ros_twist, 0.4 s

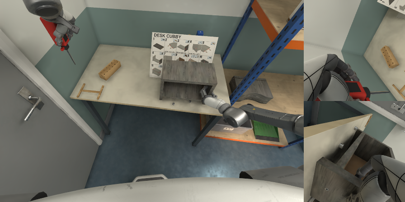R 627 -393 894, 97 -21 -14, 21 98 -1, 11, tips 16 34 134, 24 61 135, 1 62 135, -12 61 131. L 666 295 1251, 8 52 -85, -98 21 4, 36, tips 14 -24 134, 25 -77 136, 6 -76 135, -11 -74 131. Base. Head -5 56. Camera 127 -7 1573, 55 -5 -83, -9 -100 0

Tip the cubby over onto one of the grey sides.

right_twist: {linear: {x: 0.013, y: 0.043, z: 0.099}, angular: {x: -0.34, y: 0.07, z: 0.00}}
right_gripper: {position: 0.000}
right_thumb: {thumb_x: -0.003, thumb_y: 0.000, thumb_z: 0.000}
right_index: {index_x: 0.000, index_y: 0.000, index_z: 0.000}
right_middle: {middle_x: 0.000, middle_y: 0.000, middle_z: 0.000}
right_ring: {ring_x: 0.000, ring_y: 0.000, ring_z: 0.000}
left_twist: {linear: {x: 0.001, y: -0.002, z: 0.000}, angular: {x: 0.00, y: 0.00, z: 0.00}}
left_gripper: {position: 0.020}
left_thumb: {thumb_x: 0.000, thumb_y: 0.000, thumb_z: 0.000}
left_index: {index_x: 0.000, index_y: 0.000, index_z: 0.000}
left_middle: {middle_x: 0.000, middle_y: 0.000, middle_z: 0.000}
left_ring: {ring_x: 0.000, ring_y: 0.000, ring_z: 0.000}
cmd_vel: {linear: {x: 0.000, y: 0.000}, angular: {z: 0.000}}
head: {pan: 0.00, tilt: 0.00}
